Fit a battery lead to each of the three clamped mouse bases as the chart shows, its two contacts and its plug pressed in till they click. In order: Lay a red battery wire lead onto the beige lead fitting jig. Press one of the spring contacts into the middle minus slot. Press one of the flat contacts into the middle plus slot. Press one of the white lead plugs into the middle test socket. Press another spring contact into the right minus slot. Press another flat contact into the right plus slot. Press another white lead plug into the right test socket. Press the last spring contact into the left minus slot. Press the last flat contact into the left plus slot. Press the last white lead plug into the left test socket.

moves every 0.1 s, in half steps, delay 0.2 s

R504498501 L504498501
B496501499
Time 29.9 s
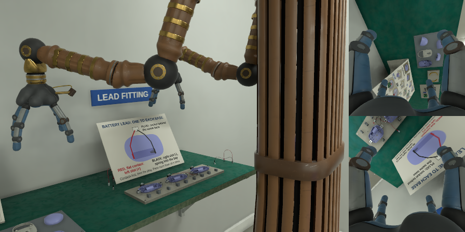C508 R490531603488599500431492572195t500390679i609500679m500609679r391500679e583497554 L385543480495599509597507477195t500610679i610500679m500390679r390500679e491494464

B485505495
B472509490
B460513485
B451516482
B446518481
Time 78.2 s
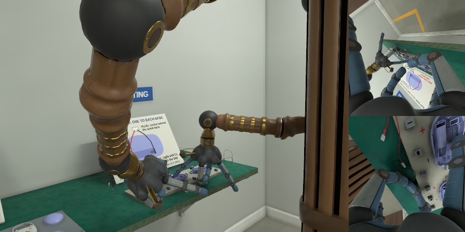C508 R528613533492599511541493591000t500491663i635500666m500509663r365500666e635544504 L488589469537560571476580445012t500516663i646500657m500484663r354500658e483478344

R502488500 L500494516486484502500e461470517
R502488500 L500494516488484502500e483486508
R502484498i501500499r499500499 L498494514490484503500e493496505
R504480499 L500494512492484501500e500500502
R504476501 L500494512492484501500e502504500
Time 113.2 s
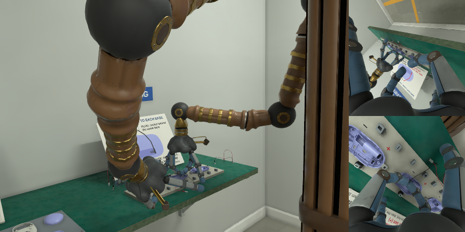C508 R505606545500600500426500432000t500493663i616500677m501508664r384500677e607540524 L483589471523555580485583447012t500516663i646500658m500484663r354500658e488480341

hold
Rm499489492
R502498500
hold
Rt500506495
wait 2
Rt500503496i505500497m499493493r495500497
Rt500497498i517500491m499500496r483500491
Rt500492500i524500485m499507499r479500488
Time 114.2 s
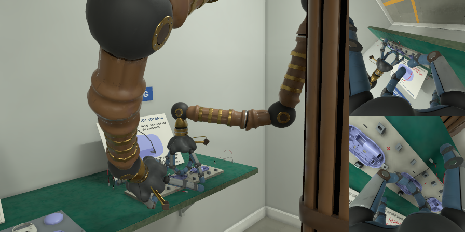C508 R505605545500600500426500432000t500492663i616500677m501508664r384500677e607540524 L483589471523555580485583447012t500516663i646500658m500484663r354500658e488480341

Rt500492501i520500487m499508500r480500487
Rt500494501i515500488m499509501r487500490
Ri509500493m500504501r490500491
hold
hold
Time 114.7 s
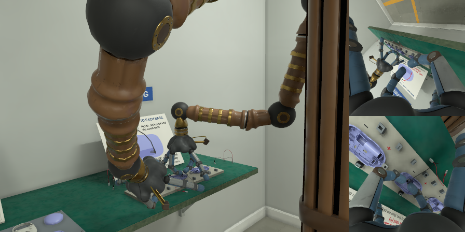C508 R505605545500600500426500432014t500484663i644500659m500517663r358500661e607540524 L483589471523555580485583447012t500516663i646500658m500484663r354500658e488480341

hold
hold
R504484501t500499500m500501500
R504468499500504500500
R503456492500522502500
R502452484500542502500
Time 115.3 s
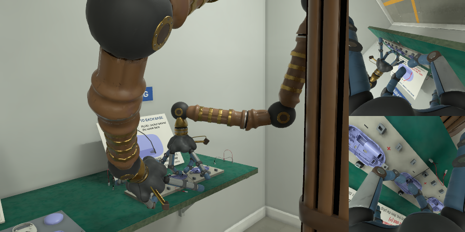C508 R505603545500600500426500433015t500483663i646500658m500517663r355500657e607540524 L483589471523555580485583447012t500516663i646500658m500484663r354500658e488480341

R503464480500554500500
R503480478500560500500
R501488478500560500500
R501492478500560502500
R503496476500564502500
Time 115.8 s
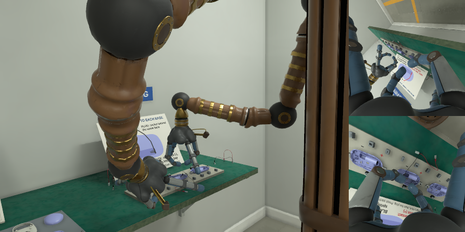C508 R505594540499600501404499473016t500482663i646500658m500518663r354500657e607540521 L483589471523555580485584447012t500516663i646500658m500484663r354500658e488480341

R504498474500570502500
R502498472500576502500
R503500468499582504500
R503500468499584504500
R502498470497584504500
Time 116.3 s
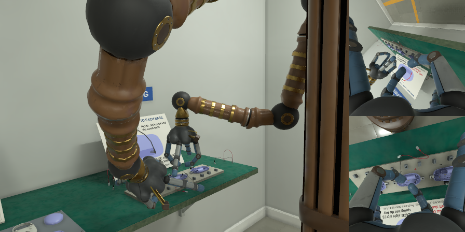C508 R505593533498600502408498540016t500482663i646500658m500518663r354500657e609541517 L483589471523555580485583447012t500516663i646500658m500484663r354500658e488480341

R502498470497584504500
R504498470497584504500
R505500468497584504500
R503500468497584504500
R503502468497584504500
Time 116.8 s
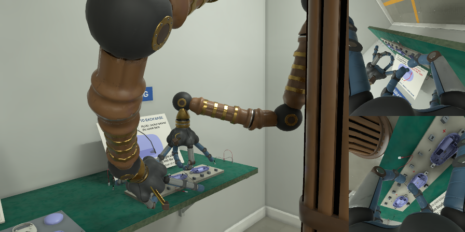C508 R505593524497600502467497594016t500482663i646500658m500518663r354500657e610542514 L483589471523555580485583447012t500516663i646500658m500484663r354500658e488480341

R502508470497584506500
R502516470497582506500
R503532476497566504500
R504548484498546502500
R503542492500522502500
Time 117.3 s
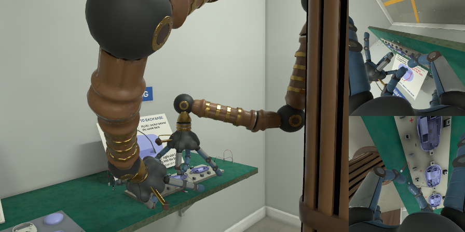C508 R505596516495600503545499589016t500482663i646500658m500518663r354500657e612542511 L483589471523555580485583447012t500516663i646500658m500484663r354500658e488480341

R503526496500506502500
R502510498
hold
R502498500
hold
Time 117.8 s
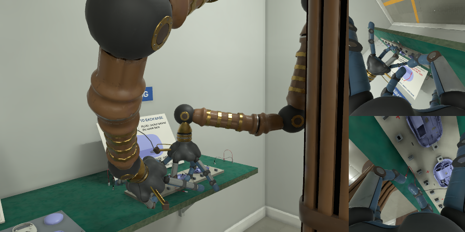C508 R505605514495600504558500581016t500482663i646500658m500518663r354500657e613542511 L483589471523555580485583447012t500516663i646500658m500484663r354500658e488480341

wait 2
R502506500
R502516500
R502524500
R502530500
R502528498
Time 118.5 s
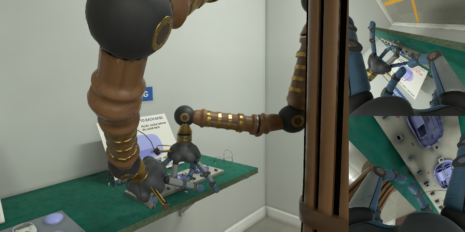C508 R505607514495600504558500581016t500482663i646500658m500518663r354500657e613542511 L483589471523555580485583447012t500516663i646500658m500484663r354500658e488480341

R502520498
R502512500
R502504500
hold
hold
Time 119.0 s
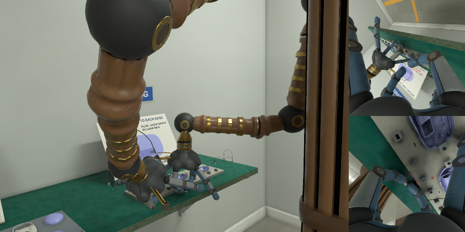C508 R505613514495600504558500581016t500482663i646500658m500518663r354500657e613542511 L483589471523555580485583447012t500516663i646500658m500484663r354500658e488480341

R502500500
hold
hold
hold
R504500501
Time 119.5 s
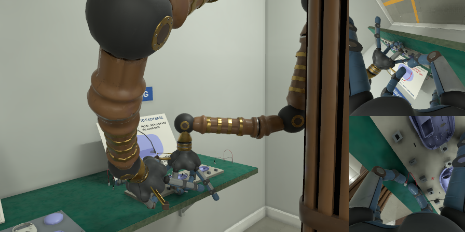C508 R505614514495600504558500581016t500482663i646500658m500518663r354500657e613542510 L483589471523555580485583447012t500516663i646500658m500484663r354500658e488480341

hold
hold
R502500498t500503500m500497500
Rt500505500m500495500
Rt500505500
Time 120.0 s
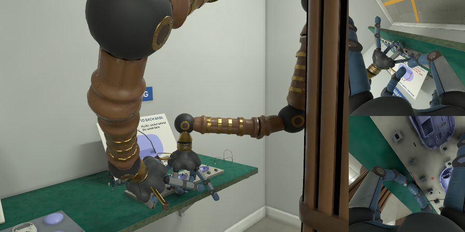C508 R505614514495600504558500581015t500483663i646500658m500517663r354500657e613542510 L483589471523555580485583447012t500516663i646500658m500484663r354500658e488480341

Rt500505500m500495500
R502500500t500505500m500495500
Rt500505500m500495500
Rt500505500m500501500
Rt500500499m500499498r500500501
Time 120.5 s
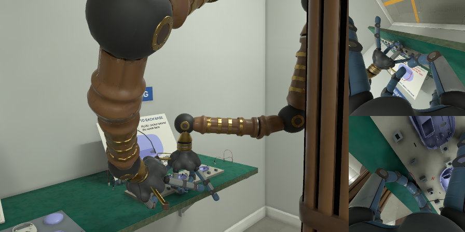C508 R505614514495600504558500581001t500490663i646500658m500511663r354500657e613542510 L483589471523555580485583447012t500516663i646500658m500484663r354500658e488480341

Rt500500498i496500504m500497497r503500503
Ri493500506r506500506
Rt500501499i492500506m500496498r508500507
Ri494500505m500497499r504500503
Ri493500506r503500502
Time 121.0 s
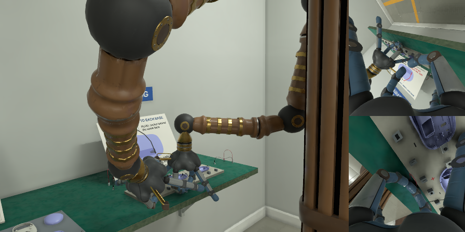C508 R505614514495600504558500581000t500491662i643500660m500509662r359500662e613542510 L483590471523555580485583447012t500516663i646500658m500484663r354500658e488480341

Ri492500506
Rt500502499i494500504r499500499
Ri496500503
Ri493500505e494498513
Ri492500506
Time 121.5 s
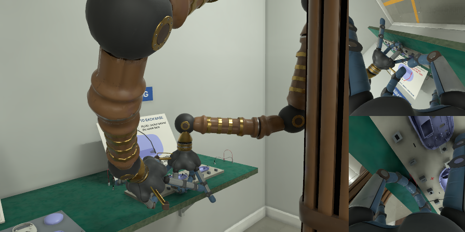C508 R505614514494600504558500581000t500492662i640500663m500508662r368500669e613543510 L483589471523555580485583447012t500516663i646500658m500484663r354500658e488480341

Re494498515
hold
Re493498517
hold
Re491496517
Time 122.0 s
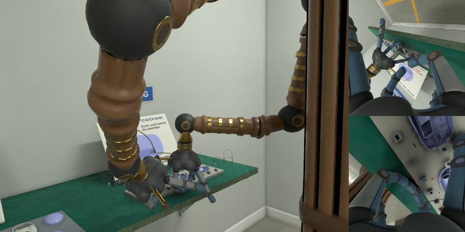C508 R504614514494600504558500581000t500492662i638500664m500508662r368500669e613542513 L483590471523555580485583447012t500516663i646500658m500484663r354500658e488480341

hold
Re491496521
Rm500499500
Re490496525
hold
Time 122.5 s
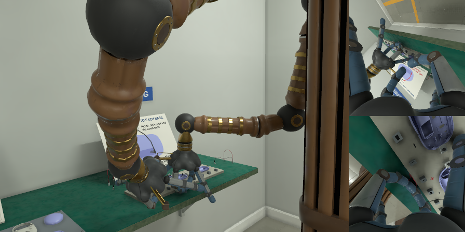C508 R504614514494600505558500581000t500492662i638500664m500508662r368500669e613542516 L483590471523555580485583447012t500516663i646500658m500484663r354500658e488480341

Re490496529
Re489494533
Re489494531
Re489492533
Re487492534
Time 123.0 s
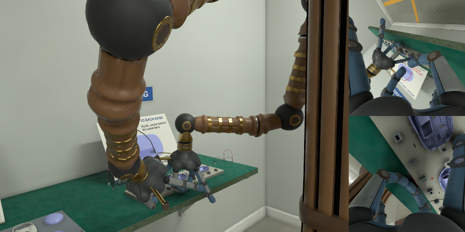C508 R504614514494600505558500581000t500492662i638500664m500508662r368500669e613542521 L483589471523555580485583447012t500516663i646500658m500484663r354500658e488480341

Re487490536
Re486490540
Re486488542
Re483486544
Re483484546
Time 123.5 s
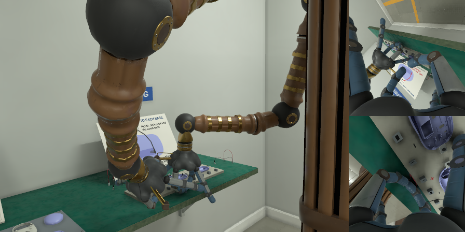C508 R504614514494600505558500581000t500492662i638500664m500508662r368500669e612540529 L483590471523555580485583447012t500516663i646500658m500484663r354500658e488480341

Re481484548
Re479482547
Re479480549
Re477478545
R504496501
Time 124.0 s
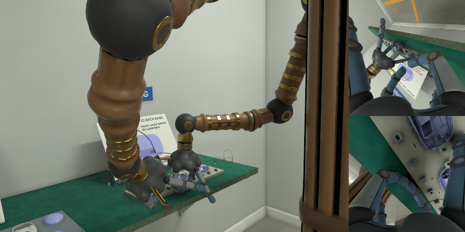C508 R504614514494600505558500581000t500492662i638500665m500508662r368500669e609536541 L483589471523555580485583447012t500516663i646500658m500484663r354500658e488480341

R506490501
R508476501
R512458502497500495500i496500503e496494514
R520438503497500495500i497500501e499494518
R525424506497500495500i499500501e504494517
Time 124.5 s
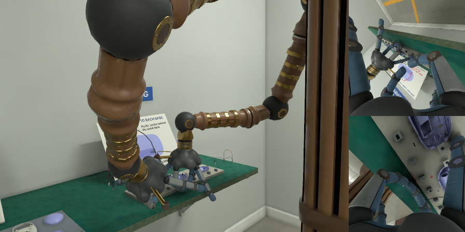C508 R505610514495600504558500581000t500492662i633500668m500508662r368500669e608535545 L483589471523555580485584447012t500516663i646500658m500484663r354500658e488480341

R529420506497500493500i499500501e504494515
R534420505497500493500i499500501e502496512
R538426504i500500499e508498511
R542432506499500496500e513498510
R548438505t500502498i499500500e517500507
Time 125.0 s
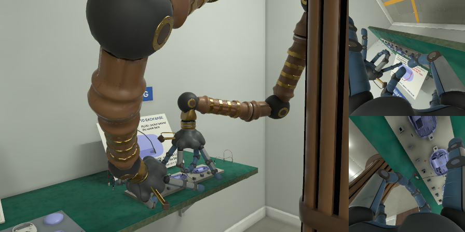C508 R513589515498600500558501581000t500492662i630500670m500508662r368500669e613534548 L483590471523555580485584447012t500516663i646500658m500484663r354500658e488480341

R546450507
R525490508
R500526512
R477534517
R465526521t500502499i501500500e469488516
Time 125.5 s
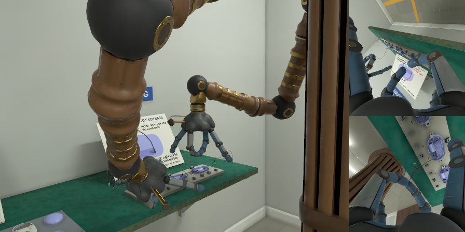C508 R521579517499600500558501582000t500492662i629500670m500508662r368500669e617535548 L483589471523555580485583447012t500516663i646500658m500484663r354500658e488480341

R471518518
R484510514
R495502507
R502498502
hold
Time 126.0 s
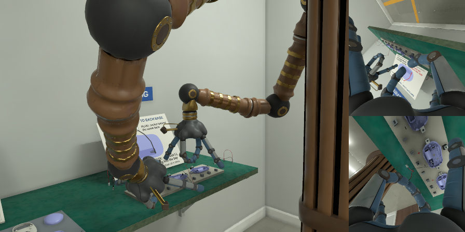C508 R514585521501600500558500581000t500492662i630500670m500509662r368500669e612533551 L483590471523555580485583447012t500516663i646500658m500484663r354500658e488480341

Rt500502498i501500499r495500496
hold
hold
R502500500
hold
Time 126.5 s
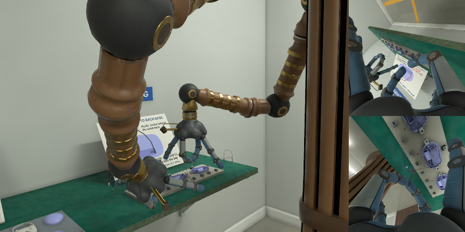C508 R514585522500600500558500581000t500492662i631500669m500509662r367500668e612533551 L483590471523555580485583447012t500516663i646500658m500484663r354500658e488480341

hold
R502500500500504500500 L502498500
R495506505500522500500 L497494508496494499500e498498500
R490510511500538500500 L494492513492486499500e498496500
R493508509500532502500 L496492514492486501500e498496500
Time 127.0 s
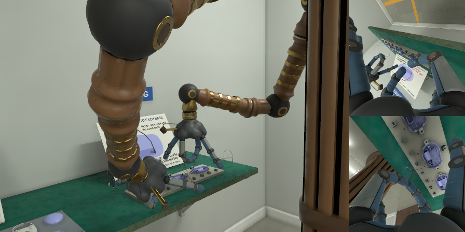C508 R513586522500600500561500579000t500492662i631500669m500509662r367500668e612534549 L483589471523555580486583446012t500516663i646500658m500484663r354500658e488479341

R497502506502518502500 L498494512494490501500e500500500
R499502504502510500500 L497492510496490501500e500500500
R499502504500510500500i499500501r496500497 L497494510496490501500e498500502
R499500504500510502500i499500500 L495494509496490499500e495500503
R500500502500510502500r495500496 L494492511496490499500e495500503
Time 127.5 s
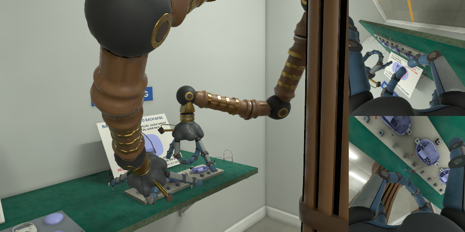C508 R511588524500600500577500564000t500492662i631500669m500509662r367500668e611535546 L480588474514560579492580440012t500516663i646500658m500484663r354500658e487478341

R500502502500510500500i501500500 L496492512496490499500e498502502
R499502504500510500500 L498492512496490499500e502506502
R499500504502510500500 L496492512496490501500
R502500502502508500500i501500499 L494494511496490501500e504508501
Ri503500498 L496494512496490499500e497506504
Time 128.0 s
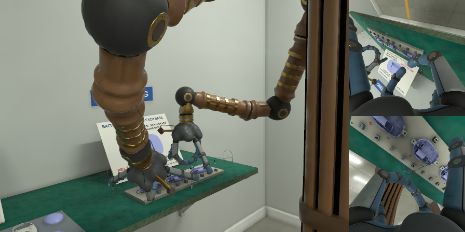C508 R510588525500600500583500556000t500492662i632500669m500509662r366500668e611535545 L478587477507563577498577437012t500516663i646500658m500484663r354500658e488479341

L494492511496488499500e497504506
Ri501500499 L494492513496488501500e497504506
Ri503500498 L496494514496488501500e495506507
L494494513496488501500e495508507
Ri500500499 L494492513498488500500e499508504
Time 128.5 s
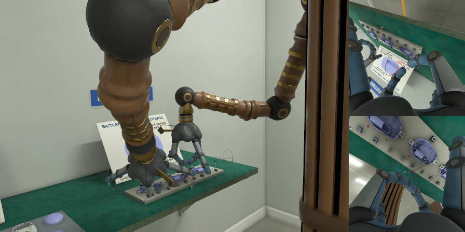C508 R510589525500600501584500554000t500492662i634500667m500509662r366500668e611535545 L476585481499566575505575434012t500516663i646500658m500484663r354500658e487481342

Ri500500499 L496492514498488500500e503512505
Ri499500501 L496492516496486501500e507520507
Ri497500502 L493492533495476503500e514542518
L490490555495466503500e521568533
Ri499500501 L501494565495468503500e516574545
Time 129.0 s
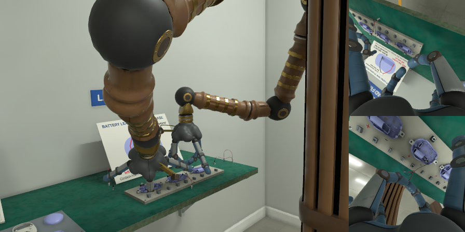C508 R510589525500600501584500554000t500492662i637500665m500509662r366500668e611535545 L473584485489569572513573432012t500516663i646500658m500484663r354500658e489486345

R502500500i499500501 L515502561498478502500e501562551
L522506546500490502500e492540541
Ri502500499 L520508527e488520529
Ri502500498 L514504512e489508517
Le495504507
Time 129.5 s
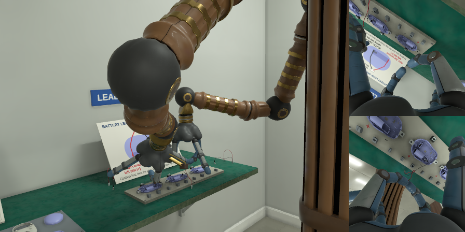C508 R510589525500600501584500554000t500492662i632500669m500509662r366500668e611535545 L474584500474570567525572435012t500516663i646500658m500484663r354500658e489500355

L504498501
Ri497500502
hold
hold
L502498500
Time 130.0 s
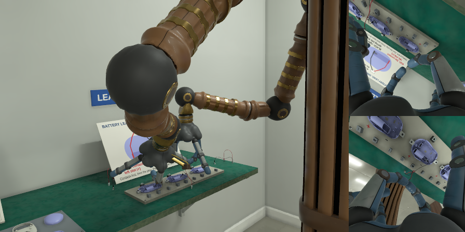C508 R510589525500600501584500554000t500492662i633500668m500509662r366500668e611535545 L475585501474570567525572435012t500516663i646500658m500484663r354500658e489500356

hold
L502498500
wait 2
L505498505e491498507
L507500509e482498514
L508502515e479500519
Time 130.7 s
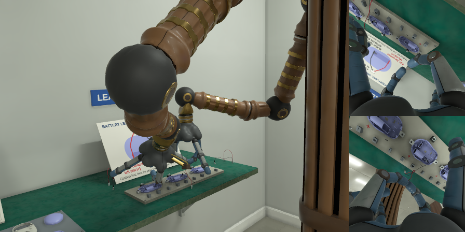C508 R510589525500600501584500554000t500492662i631500669m500509662r366500668e611535545 L475585501474570567525572435012t500516663i646500658m500484663r354500658e488500357

L509502520e478504523
L511502522500498500500e478506527
L513502522e480508527
L513502524e480506527
L511504522e480506527
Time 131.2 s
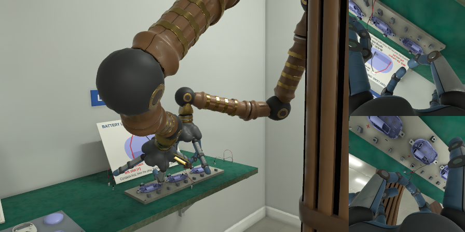C508 R510589525500600501584500554000t500492662i631500669m500509662r366500668e611535545 L477586507474570567526572435012t500516663i646500658m500484663r354500658e483501363

L510508516
L507510509
L504512503
L502512500
L500514500i501501499
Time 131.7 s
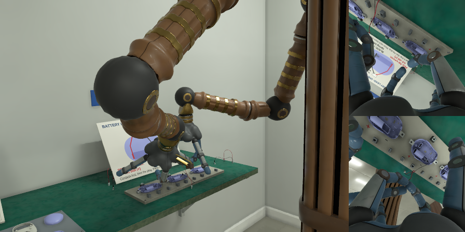C508 R510589525500600501584500554000t500492662i631500669m500509662r366500668e611535545 L478588510473570567526572435012t500516663i646499657m500484663r354500658e481504367

L500514502i501501499
L499514504i500502500
L499512504
L499510506i498502502
L497508508i497500502
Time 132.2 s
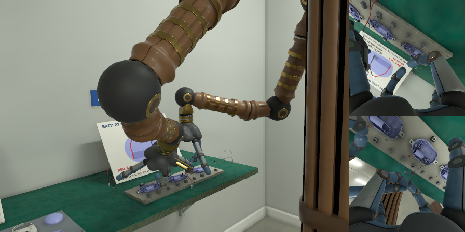C508 R510589525500600501584500554000t500492662i631500669m500510664r366500668e611535544 L477592511474570567526572435012t500516663i648500655m500484663r354500658e482505368

L497506508
L497504508i499499501
Rt500501499m500496497 L497500506
L499498504i499499501
L500498502
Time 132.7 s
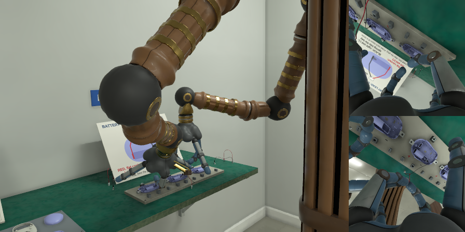C508 R510589525500600501584500554000t500492662i631500669m500510663r366500668e611535545 L476594513474570567526572435012t500516663i647501656m500484663r354500658e481507370

Li499499501
Li499499501
Li498499502
hold
hold
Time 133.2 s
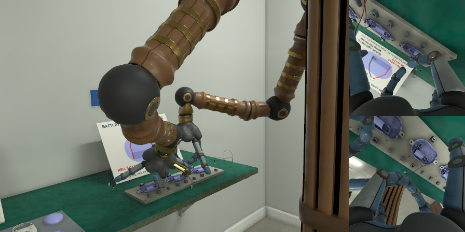C508 R510589525500600501584500554000t500492662i631500669m500509663r366500668e611535545 L476594513474570567525572435012t500516663i647501656m500484663r354500658e481506371

Li497499503
Rt500502499i499500500r497500497 Li497498503
Ri498500501m500496497r497500498
Ri497500502m500495497r498500499
Ri496500503r498500499 Li497498503
Ri495500503
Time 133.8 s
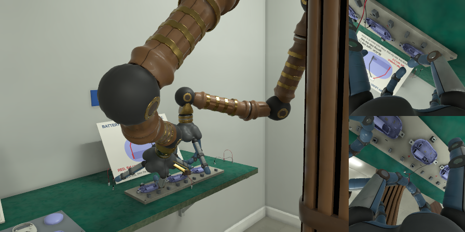C508 R510589525500600501584500554000t500492662i630500670m500509663r367500668e611535545 L476594513474570567525572435012t500516663i647500657m500484663r354500658e481506371

Rm500495496r501500501
Rt500503498 L505498497i497498502
L506498489
Rt500502499m500496497 L499494467i499499500
R504498501500498500500i503500498m500497497r498500499 L488488446500500500500
